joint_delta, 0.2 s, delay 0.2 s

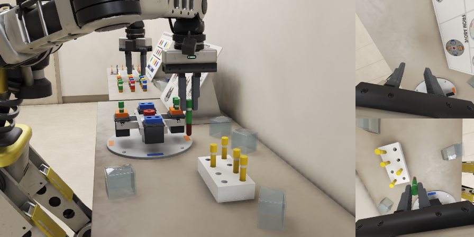R joints 113 54 -105 114 -77 88 -32, 398 -218 178, 0 -1 -100, -100 0 0, 15. L joints 116 82 -105 125 -81 96 -82, 329 333 171, 0 0 -100, 82 -57 0, 46. Torso joints 330. Base. Camera 225 -960 367, 19 94 -28, 98 -20 0

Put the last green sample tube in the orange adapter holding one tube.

R535350539566572467706485 L500501500500499499500500 B500500500
